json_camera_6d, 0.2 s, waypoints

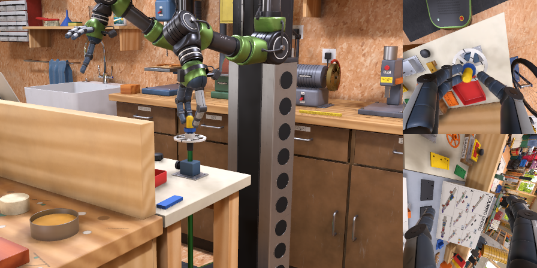R -407 -268 1585, -36 75 -56, -6 -61 -79, 126, tips 0 -75 146, 12 74 147, -12 74 147. L -26 -38 1251, -5 95 29, 51 28 -82, 26, tips 0 22 146, 12 -21 147, -12 -21 147. Base. Camera 380, 0 -98 -21
{"right": {"position": [-0.407, -0.268, 1.585], "rotation": [0.930, 0.253, -0.267, -0.059, -0.613, -0.788], "gripper": 0.126, "thumb": [0.000, -0.075, 0.146], "index": [0.012, 0.074, 0.147], "middle": [-0.012, 0.074, 0.147]}, "left": {"position": [-0.026, -0.038, 1.251], "rotation": [0.860, -0.109, 0.499, 0.508, 0.276, -0.816], "gripper": 0.026, "thumb": [0.000, 0.022, 0.146], "index": [0.012, -0.021, 0.147], "middle": [-0.012, -0.021, 0.147]}, "base": [0.000, 0.000, 0.000]}

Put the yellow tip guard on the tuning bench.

{"right": {"position": [-0.407, -0.268, 1.585], "rotation": [0.930, 0.253, -0.267, -0.059, -0.613, -0.788], "gripper": 0.126, "thumb": [0.000, -0.075, 0.146], "index": [0.012, 0.074, 0.147], "middle": [-0.012, 0.074, 0.147]}, "left": {"position": [-0.028, -0.039, 1.251], "rotation": [0.860, -0.110, 0.499, 0.508, 0.276, -0.816], "gripper": 0.026, "thumb": [0.000, 0.022, 0.145], "index": [0.012, -0.021, 0.147], "middle": [-0.012, -0.021, 0.147]}, "base": [0.000, 0.000, 0.000]}
